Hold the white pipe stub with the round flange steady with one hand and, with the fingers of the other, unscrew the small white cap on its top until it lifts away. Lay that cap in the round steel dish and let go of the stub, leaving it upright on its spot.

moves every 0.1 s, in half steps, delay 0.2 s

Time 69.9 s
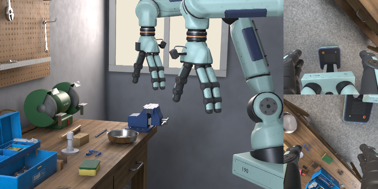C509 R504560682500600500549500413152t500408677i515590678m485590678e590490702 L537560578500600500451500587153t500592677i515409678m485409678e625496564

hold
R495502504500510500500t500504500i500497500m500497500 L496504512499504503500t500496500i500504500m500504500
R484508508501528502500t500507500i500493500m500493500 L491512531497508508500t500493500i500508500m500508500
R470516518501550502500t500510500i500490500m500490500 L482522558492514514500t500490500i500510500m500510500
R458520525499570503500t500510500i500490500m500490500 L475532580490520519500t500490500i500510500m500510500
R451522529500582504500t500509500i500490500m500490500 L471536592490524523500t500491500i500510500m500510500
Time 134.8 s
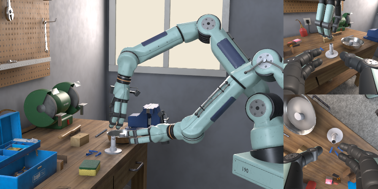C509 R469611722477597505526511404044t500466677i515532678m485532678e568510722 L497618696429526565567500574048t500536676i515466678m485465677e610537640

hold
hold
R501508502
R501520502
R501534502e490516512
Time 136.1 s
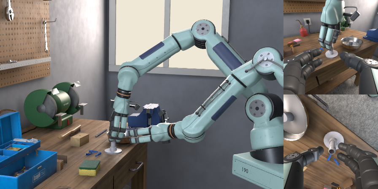C509 R470627723477597505526511404037t500469676i515529678m485530678e563516726 L497617696429526565567499574048t500536676i515466678m485465678e610537640

Rt500502501m500497501
Rt500502500m500499500
Rt500506498i500495499m500496499
Rt500502500i500498500m500498500
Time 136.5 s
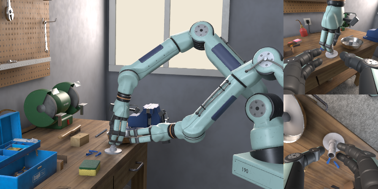C509 R470629723477597505526512404030t500473676i515525678m485526678e562517726 L497617696429526565567499574048t500536676i515466678m485465678e610537640

R502500499t500503501i500496501m500496501
Rt500502501i500497501m500497501
Rt500504500i500496500m500496500
Rt500505500i500494500m500495500
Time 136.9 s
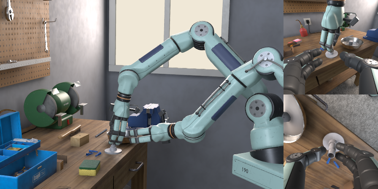C509 R470629723477597505526512404023t500477677i515521678m485523678e562517726 L497617696429526565567499574048t500536676i515466678m485465678e610537640

Rt500505500i500495500m500495500
Rt500504500i500495500m500495500
Rt500499500i500499500m500495500
Rt500499500m500495500
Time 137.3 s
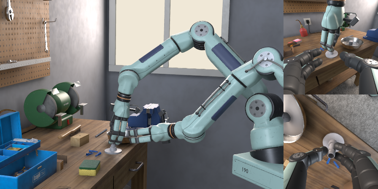C509 R470629723477597505526512404013t500482677i515517679m485517678e562517726 L497617696429526565567499574048t500536676i515466678m485465678e610537640

Rt500504499i500496499m500498499
Rt500510497i500493498m500496498
R500498500t500509497i500494498m500498498
R500490500t500508497i500494498m500495498
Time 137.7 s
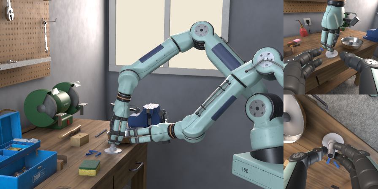C509 R470629723477597505527512404011t500482677i515515678m485516678e562517726 L497617696429526565567499574048t500536676i515466678m485465678e610537640

R500482500t500508497
R497476499i500493497m500493497
R495472498
R493474498t500508497
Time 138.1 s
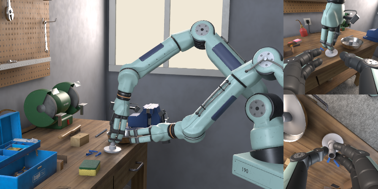C509 R470626723477597505526512404010t500483676i515515678m485516678e563516725 L497617696429526565567499574048t500536676i515466678m485465678e610537640

R491478499t500509496i500492497m500493497
R494486500t500510496i500491497m500492497
R497494499t500511496m500491497
hold
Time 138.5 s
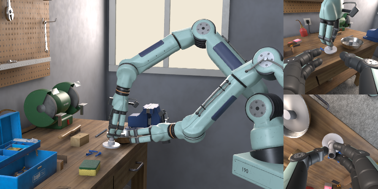C509 R468622723477597505527512404009t500484676i515515678m485516678e563515724 L497617696429526565567499574048t500536676i515466678m485465678e610537640

hold
R498500501
R485498499499500498500
R464498496499500496500
R440498495500500494500
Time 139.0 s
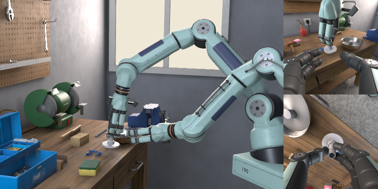C509 R468622723477597505527512404009t500484676i515515678m485516678e562516724 L497617696429526565567499574048t500536676i515466678m485465678e610537640

R425496494
R416494493501500497500
R414494494499500498500
R421496494499500498500
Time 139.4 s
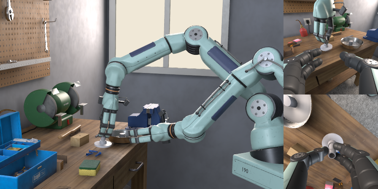C509 R455621722481598505527510404009t500484676i515515678m485516678e550526723 L497617696429526565567499574048t500536676i515466678m485465678e610537640

R431498494499500498500
R440498495
R442498494502502499500
R450500498
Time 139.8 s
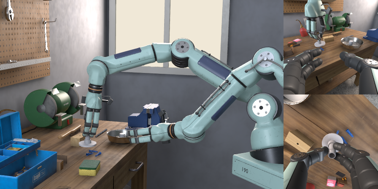C509 R439621721483599504527508404009t500484676i515515678m485516678e537540716 L497617696429526565567499574048t500536676i515466678m485465678e610537640

R460502496
R468502499501500502500
R468502499
R469506497
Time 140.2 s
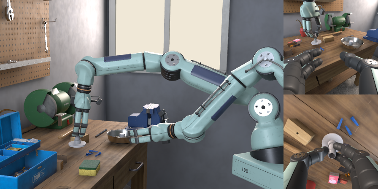C509 R430621720484599504527508404009t500484676i515515678m485516678e528551708 L497617696429526565567499574048t500536676i515466678m485465678e610537640

R477518496501500502500
R487528499
R494528502
R498526501
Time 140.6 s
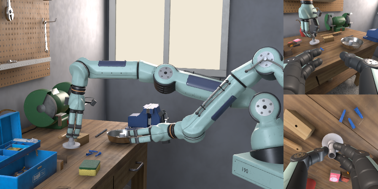C509 R424624719483599504527509404009t500484676i515515678m485516678e523562701 L497617696429526565567499574048t500536676i515466678m485465678e610537640

R498518501
R500512500500500500500t500508497i500492497m500493498
Rt500503499i500497499m500497499
Rt500500499i500501500m500501500
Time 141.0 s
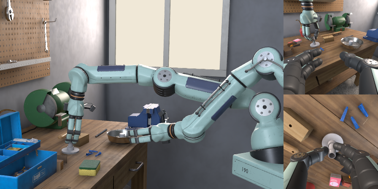C509 R424629720483598504527509404009t500484676i515515678m485516678e523564702 L497617696429526565567499574048t500536676i515466678m485465678e610537640

Rt500500499
Rt500500499i500501500m500501500
Rt500499500i500501500m500501500
Rt500498500i500503500m500503500
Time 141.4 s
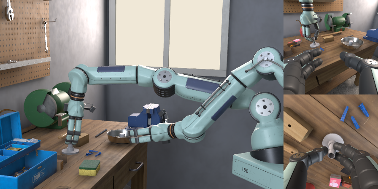C509 R424629720483599504527509404012t500482676i515516678m485517678e523564702 L497617696429526565567499574048t500536676i515466678m485465678e610537640

Rt500493500i500508500m500507500
Rt500491501i500511500m500510500
Ri500507500m500507500
Rt500497500m500503500
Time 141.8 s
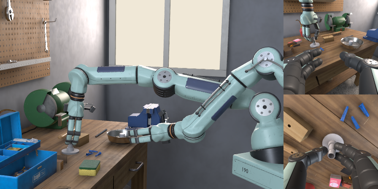C509 R424630720483599504527509404021t500478676i515521678m485521678e523564702 L497617696429526565567499574048t500536676i515466678m485465678e610537640

Rt500499500
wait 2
R504484499t500497500i500503500m500503500
R506466498t500493500i500506500m500506500
R514446497i500506500m500506500
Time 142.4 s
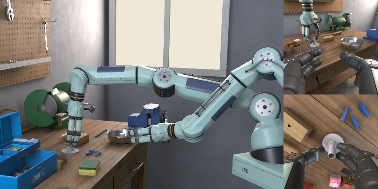C509 R424629720483599504527509404031t500473677i515526678m485526678e523563702 L497617696429526565567499574048t500536676i515466678m485465678e610537640

R521434494
R532426494t500498500m500502500
R540426491e539418530
R543430490e544424530
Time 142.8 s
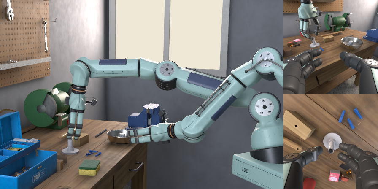C509 R427618719483598505527509404044t500466677i515532678m485532678e528550706 L497617696429526565567499574048t500536676i515466678m485465678e610537640

R543436490
R537450490
R529466491
R516484496
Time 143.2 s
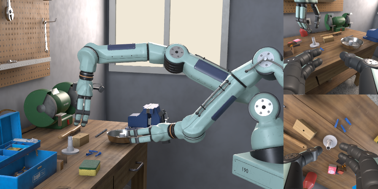C509 R435604717483598505527509404044t500466677i515532678m485533678e537535711 L497617696429526565567499574048t500536676i515466678m485465678e610537640

hold
R500500500
hold
hold
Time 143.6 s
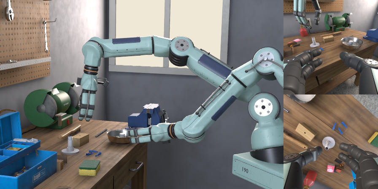C509 R438601716483598504527509404044t500466677i515532678m485533678e539533711 L497617696429526565567499574048t500536676i515466678m485465678e610537640

hold
hold
hold
hold
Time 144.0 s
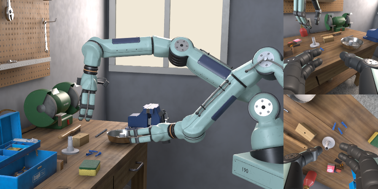C509 R438601716483599504527509404044t500466677i515532678m485533678e539533711 L497617696429526565567499574048t500536676i515466678m485465678e610537640

hold
hold
hold
hold
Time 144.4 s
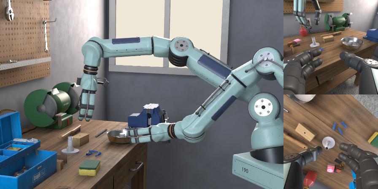C509 R438601716483599504527509404044t500466677i515532678m485533678e539533711 L497617696429526565567499574048t500536676i515466678m485465678e610537640

done
